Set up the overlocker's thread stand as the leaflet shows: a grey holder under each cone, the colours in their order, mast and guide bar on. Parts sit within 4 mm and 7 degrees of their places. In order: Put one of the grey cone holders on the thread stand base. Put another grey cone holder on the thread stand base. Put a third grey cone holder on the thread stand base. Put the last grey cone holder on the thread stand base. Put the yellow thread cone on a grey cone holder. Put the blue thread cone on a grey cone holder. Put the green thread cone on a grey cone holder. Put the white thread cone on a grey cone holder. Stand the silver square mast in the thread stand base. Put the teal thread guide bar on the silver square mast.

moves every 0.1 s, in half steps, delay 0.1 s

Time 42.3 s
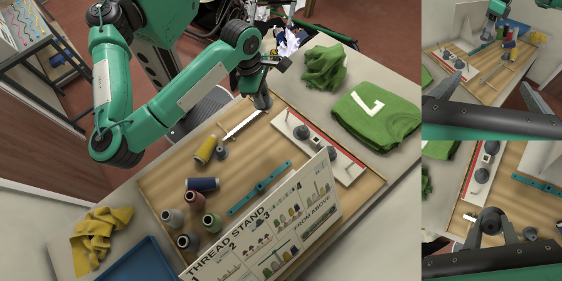C563 R518643344527596490465500406034e429611302 L523633408475542412405507530110e530674522

R573558523
R550580515
R525580509e517534511
R508564503
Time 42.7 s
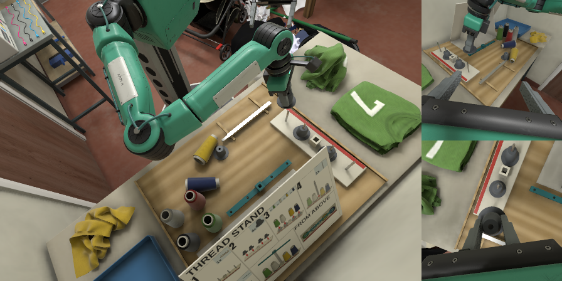C563 R532656348527596490466500406034e439617307 L523633408475541412405507530110e530674522

R498534499
hold
R497498501
hold
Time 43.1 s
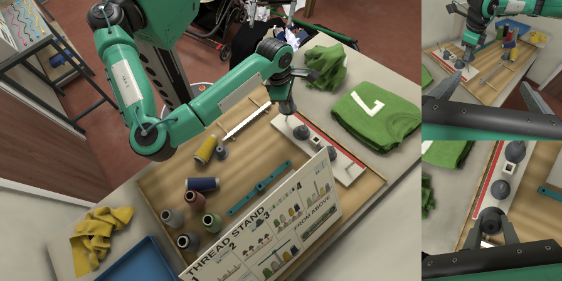C563 R533663348528595490466500406034e438619307 L522632408475541412405507530110e531675522

hold
hold
R497500501
R497500498
hold
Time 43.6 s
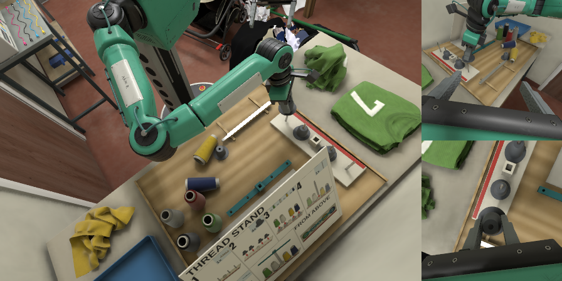C563 R533663348528596490466500406034e438620306 L523632408475541412405507530110e531675522

hold
hold
R507506504502498501500
R512514508503498502500
R510516506
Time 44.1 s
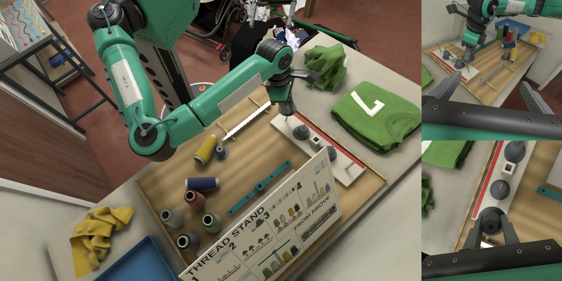C563 R534664348527596491467500406034e439620307 L522632408475541412405507530110e531675522

R503516502503500499500
R499516502
R497516501
R499524502
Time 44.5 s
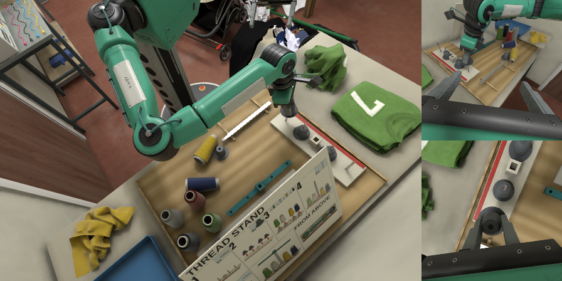C563 R535668349527596492467502406034e439622307 L523632408475541412405507530110e531675522

R499536502
R497546501
R497550501
R497548501
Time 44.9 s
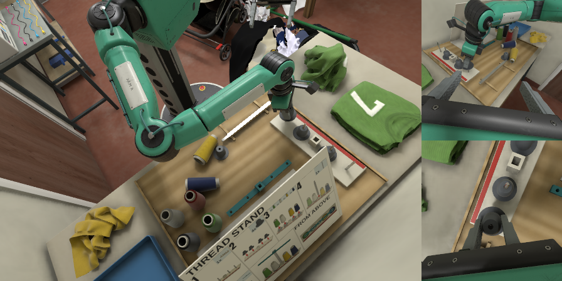C563 R535677349527596492467502406034e438627308 L523632408475541412405507530110e531675522

R500540500
R500528500
R497518501
R497508501
